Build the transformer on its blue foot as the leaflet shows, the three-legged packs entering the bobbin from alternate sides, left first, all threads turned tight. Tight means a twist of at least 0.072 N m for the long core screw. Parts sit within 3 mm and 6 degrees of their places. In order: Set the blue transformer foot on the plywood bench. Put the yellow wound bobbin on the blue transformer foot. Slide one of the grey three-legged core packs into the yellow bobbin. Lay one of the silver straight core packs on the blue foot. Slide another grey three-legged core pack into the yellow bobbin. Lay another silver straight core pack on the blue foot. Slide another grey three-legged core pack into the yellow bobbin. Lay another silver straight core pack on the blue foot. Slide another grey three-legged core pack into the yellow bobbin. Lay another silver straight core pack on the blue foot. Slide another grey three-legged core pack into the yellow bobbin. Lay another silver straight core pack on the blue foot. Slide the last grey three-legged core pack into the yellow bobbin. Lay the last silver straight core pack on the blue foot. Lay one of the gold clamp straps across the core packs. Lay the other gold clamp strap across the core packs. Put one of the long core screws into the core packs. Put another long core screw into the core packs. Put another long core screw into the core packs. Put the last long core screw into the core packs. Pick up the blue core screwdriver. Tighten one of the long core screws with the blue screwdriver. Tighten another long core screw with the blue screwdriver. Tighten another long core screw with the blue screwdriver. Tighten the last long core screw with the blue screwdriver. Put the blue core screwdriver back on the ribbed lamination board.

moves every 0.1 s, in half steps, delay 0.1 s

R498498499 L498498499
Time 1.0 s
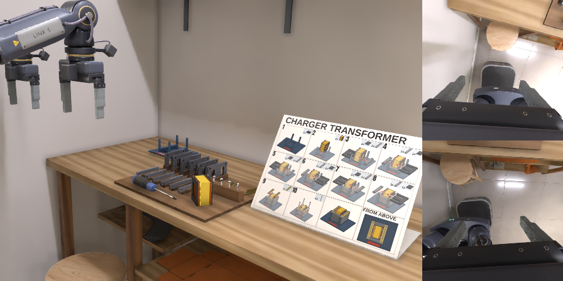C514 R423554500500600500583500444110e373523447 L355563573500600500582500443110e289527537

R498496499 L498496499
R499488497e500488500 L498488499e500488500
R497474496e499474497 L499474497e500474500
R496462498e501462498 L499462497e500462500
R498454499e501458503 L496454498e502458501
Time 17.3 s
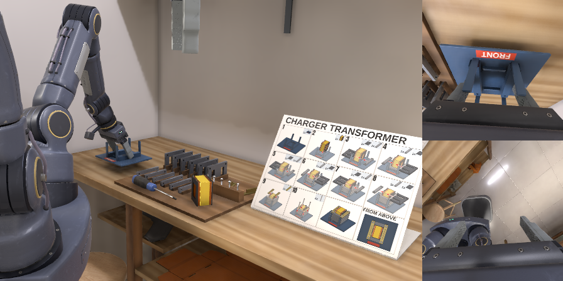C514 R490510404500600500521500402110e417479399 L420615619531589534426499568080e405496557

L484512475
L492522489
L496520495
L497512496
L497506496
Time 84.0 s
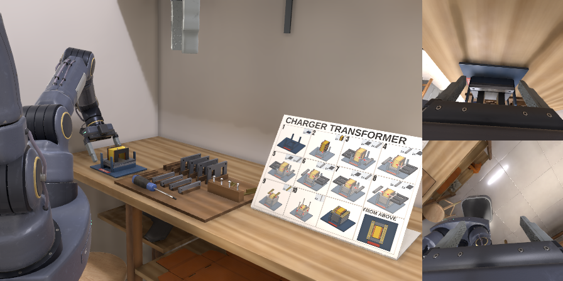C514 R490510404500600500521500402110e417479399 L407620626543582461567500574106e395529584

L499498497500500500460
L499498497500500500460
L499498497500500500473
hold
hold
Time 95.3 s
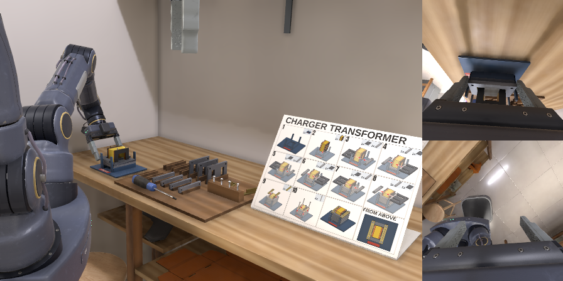C514 R490510404500600500521500402110e417479399 L409619624542582461567500574105e396527583

hold
L499498497
L496498500
L484496509
L474496520
L478498516
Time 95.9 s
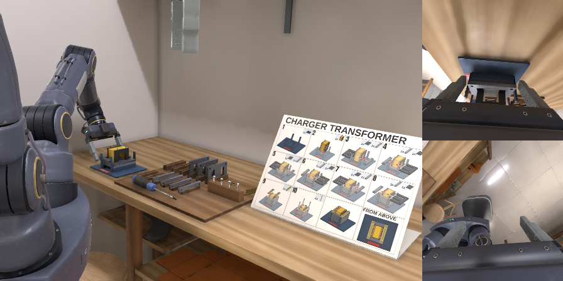C514 R490510404500600500521500402110e417479399 L408619625542582461567500574106e395529584

hold
hold
hold
hold
hold
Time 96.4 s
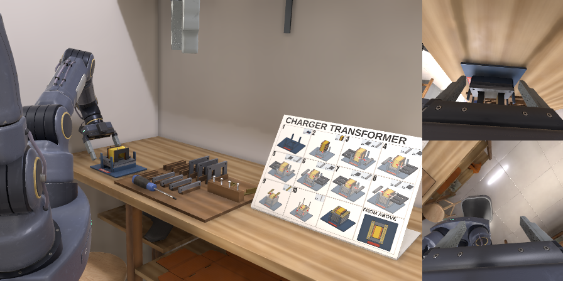C514 R490510404500600500521500402110e417479399 L406619627542582461567500574106e394530584

L498496499500500500460
L499496497500500500460
L499498497500500500460
L499498497502500501461
hold
L498498499500500500500
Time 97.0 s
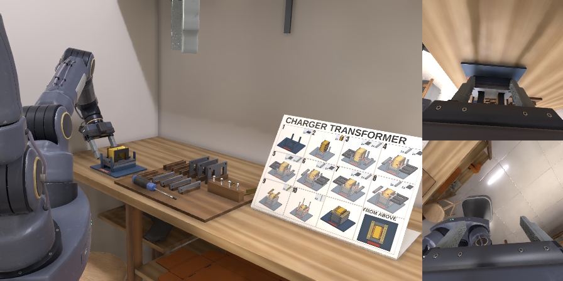C514 R490510404500600500521500402110e417479399 L406618627542582462567500574066e395529584

hold
hold
L503498495
L510496490
L515496485
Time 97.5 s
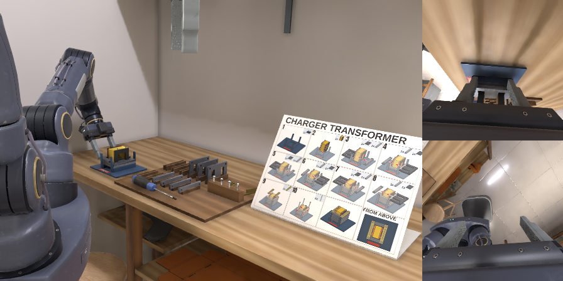C514 R490510404500600500521500402110e417479399 L407618626542582461567500574060e395529584

L515498485
L509498487
hold
hold
hold
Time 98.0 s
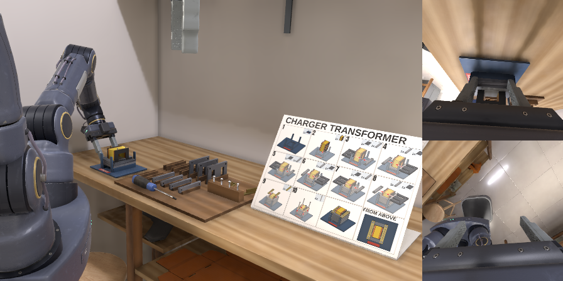C514 R490510404500600500521500402110e417479399 L409618624542582461567500574060e396527583

hold
hold
L502498496
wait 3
L485478510502500501540
L477458517506500506540
L497440496518500517540
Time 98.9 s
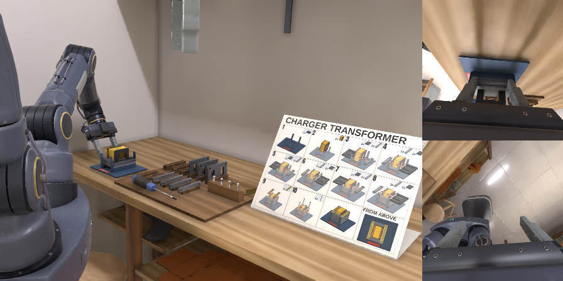C514 R490510404500600500521500402110e417479399 L407615626541583462567500574060e396525582

L530434464530500529540
L558446438536500535540
L571470427532500533527
L579488424530500532500
L580498427530500529500
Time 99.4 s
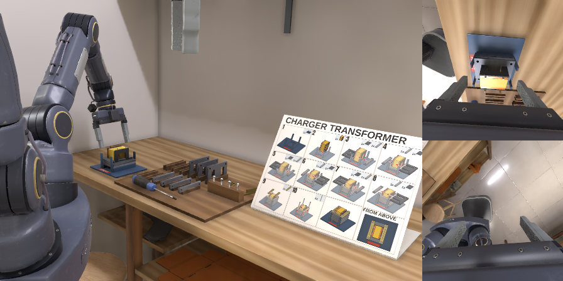C514 R490510404500600500520500402110e417479399 L419604614518597486567498574100e405497558

L582506428528500528500
L582510431527498530500
L585512434527498530500e553488465
L589514434529500531500e578500464
L586516437531500535500e608512455
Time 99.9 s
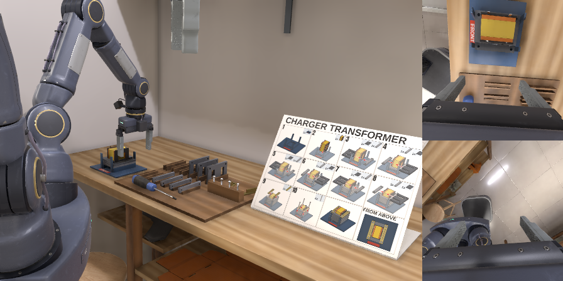C514 R490510404500600500521500402110e417479399 L441607595491599512568498574110e417491545

L588516438534498538500e631528441
L587512442535498541500
L580510448534498538500
L561508458527500530500
L542506468518500521500
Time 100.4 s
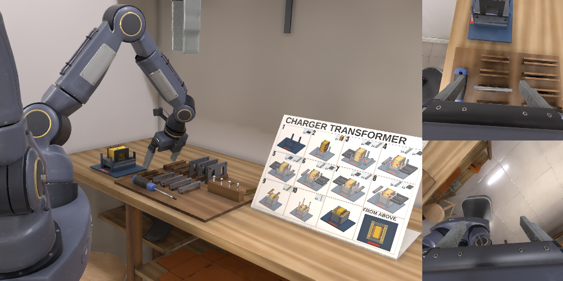C514 R490510404500600500521500402110e417479399 L463610581458582539568499574110e450502527

L520502484510500512500
hold
hold
hold
hold
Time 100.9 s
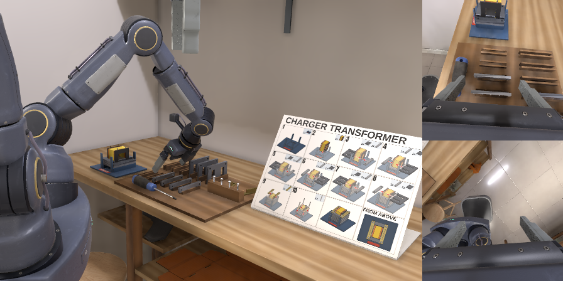C514 R490510403500600500521500402110e417479399 L468611578452576544568500574110e454505524

hold
L496500503
hold
hold
hold
L485518510
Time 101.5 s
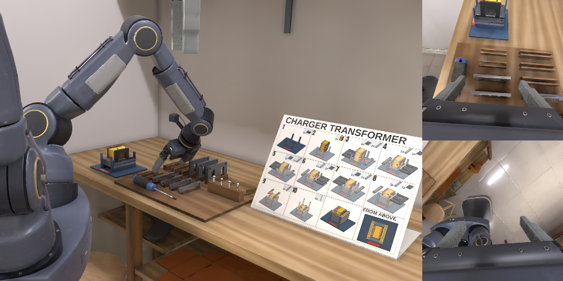C514 R490510403500600500521500402110e417479399 L467611578453576544568500574110e454505525

L475538521
L472542523
L479532518498500499500
L485518510
hold
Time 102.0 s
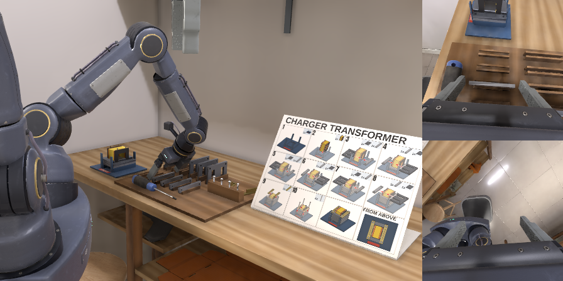C514 R490510404500600500521500402110e417479399 L462620583452577543568500574110e457510528

hold
hold
hold
L500498500500500500496
hold
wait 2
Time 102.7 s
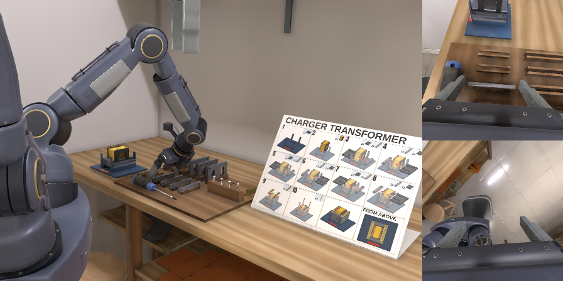C514 R490510403500600500521500402110e417479399 L462620583452577543568500574109e457510528

hold
L498500499500500500496
hold
L498498499500500500496
hold
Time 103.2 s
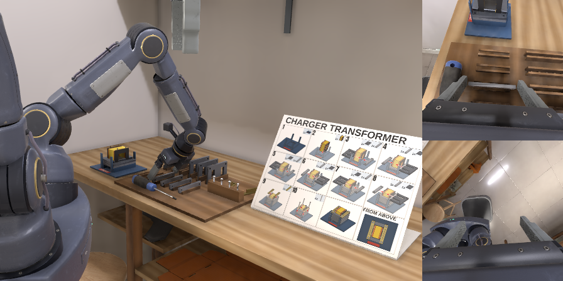C514 R490510403500600500521500402110e417479399 L462620583452577543568501574098e457510528

L498498499501500498496
hold
L498500499500500500496
hold
hold
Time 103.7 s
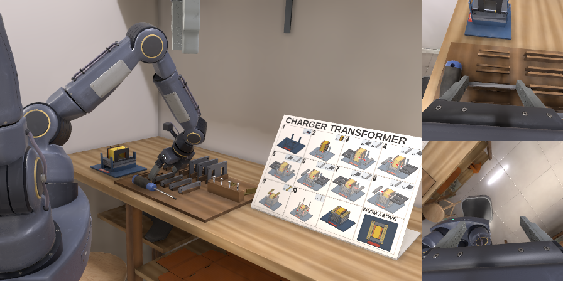C514 R490510403500600500521500402110e417479399 L462620583452577543568500574096e457510528

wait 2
L498474499
L497452501501502498500
L494452503497518496500
L492466507493534496500
L491480509488550493500
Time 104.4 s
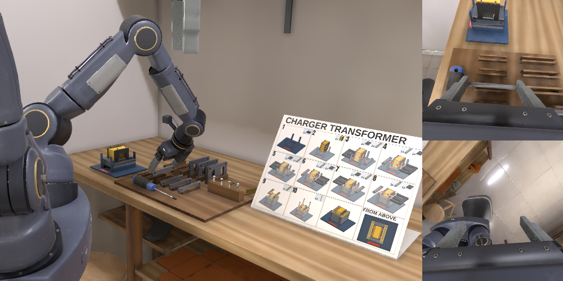C514 R490510403500600500521500402110e417479399 L462612583458578546574500567096e450502527

L491490509483560493500
L489494508482566495500
L492494507480566499500
L493494505477564501500
L491496504475564505500
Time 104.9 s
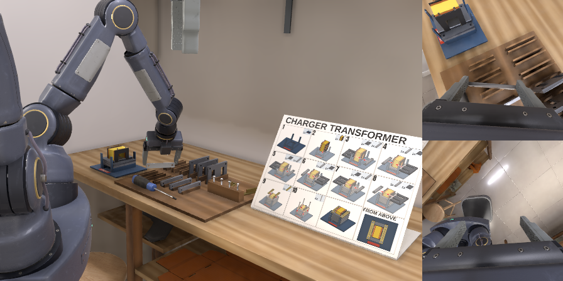C514 R490510403500600500521500402110e417479399 L460610585488587548598504517096e432492533

L488496505475564509500
L486496504473562513500
L486498504472562514500
L484500505473562517500
L481500506474560520500
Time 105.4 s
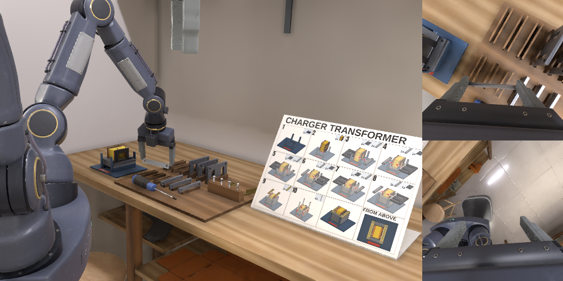C514 R490510404500600500521500402110e417479399 L457610587501596528591511460096e416491545

L478500507474562523500
L475502509476560524500
L471502512477562526500
L470502514479560527500
L467502514480560528500
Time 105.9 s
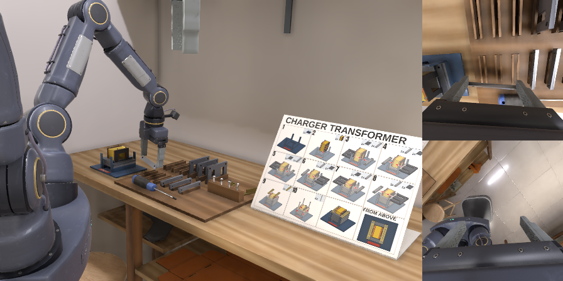C514 R490510404500600500521500402110e417479399 L451610590488599508552513415096e415496553

L464502517485560528500
L465504520487560529500
L463506523490562531500
L461506527493564530500
L459506526497564528500
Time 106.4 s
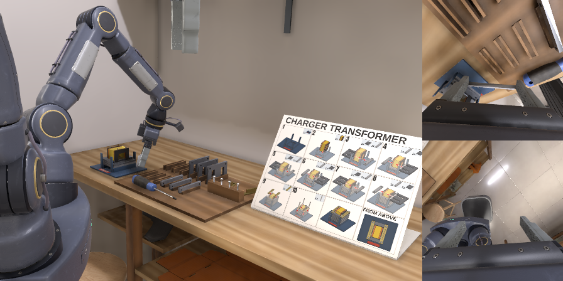C514 R490510404500600500521500402110e417479399 L442612595465593508495507400096e419500558

L461506527500562525500
L462506529503562524500e503502504
L464508529506560523500e501500503
L473506522507548517500
L481504515505536512500
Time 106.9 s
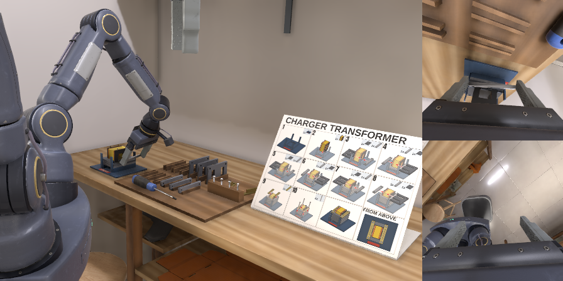C514 R490510404500600500521500402110e417479399 L432614603456584532442501418096e421501558

hold
L496498500502506501500
L498498499
hold
L498500499500500500500
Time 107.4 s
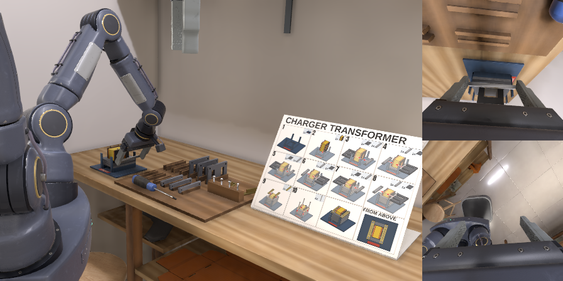C514 R490510404500600500521500402110e417479399 L431615604458582539433500426096e421501558

L493504505500506500500
L488508510500510500500
L485508510500508500500
L485506510
L488502505
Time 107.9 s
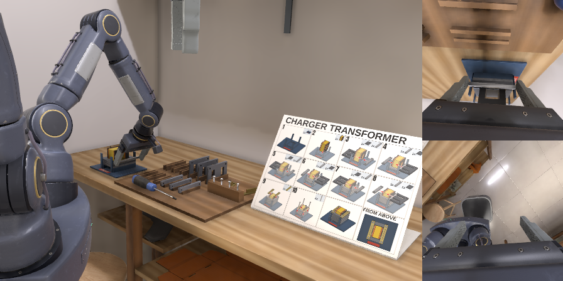C514 R490510404500600500521500402110e417479399 L428617607459582541429500430096e420501559

L491500500
L493500501501496498500
L493500505501490498500
L495502504
L497504501
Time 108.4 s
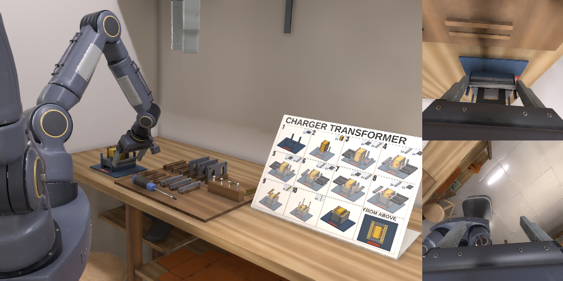C514 R490510404500600500521500402110e417479399 L427617608458582539432500427096e420502559

L500508500
L500508500
L497506501
hold
L495500502
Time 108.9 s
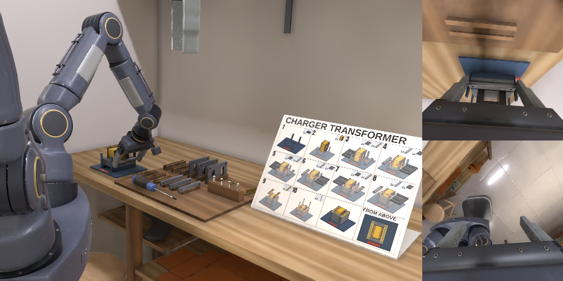C514 R490510403500600500521500402110e417479399 L427618608458582539432500427096e421503560

L494500503
L494500503
hold
hold
L497500501500500500510
hold
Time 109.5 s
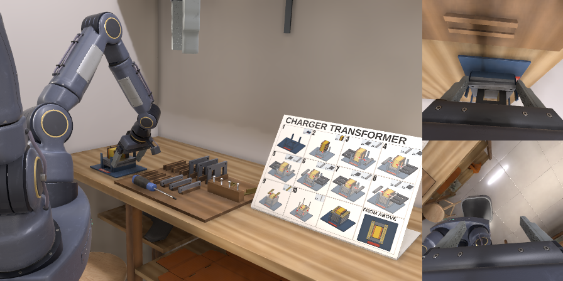C514 R490510404500600500521500402110e417479399 L426618609458582539432500426096e421503560

hold
hold
hold
L496500498
L503498495
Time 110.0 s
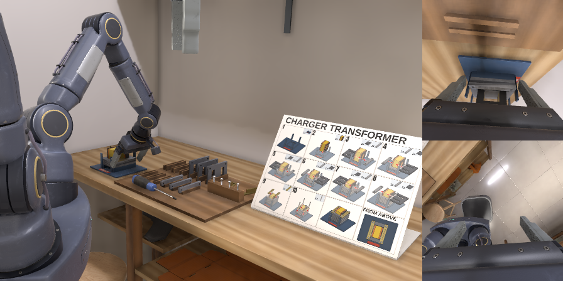C514 R490510404500600500521500402110e417479399 L426619609458582539433500426106e421503560

L512498486
L516498483
hold
hold
hold
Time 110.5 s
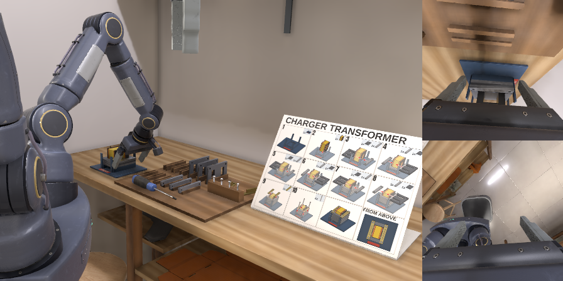C514 R490510404500600500521500402110e417479399 L428619607458582539432500426106e422503560

L498498499500500500460
L498498499500500500460
L498498499500500500460
L498498499501500498460
L498498499501500498473
L498498499
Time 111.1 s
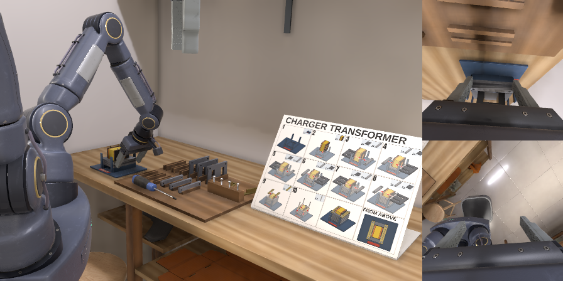C514 R490510404500600500521500402110e417479399 L428619607458582539432500426066e421503560

hold
hold
L498498499
L494498503
L488498510
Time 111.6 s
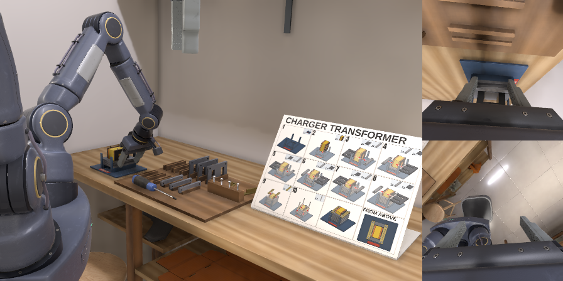C514 R490510404500600500521500402110e417479399 L428618607458582539432500426060e421503560

L489498508
L495498502
hold
hold
L518482483500494500540
L540466467499486497540
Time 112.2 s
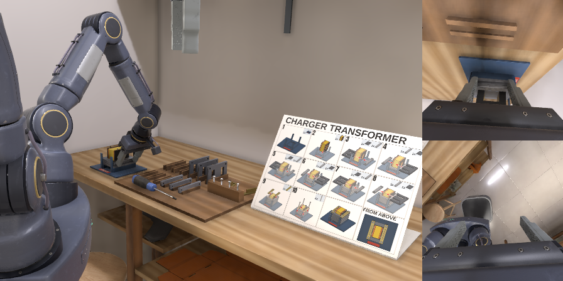C514 R490510404500600500521500402110e417479399 L428617607458582538434500425060e421502559

L558464463496468491540
L566470465493450483540
L568476470493440478533
L565478471495436475500
L563478475498438474500
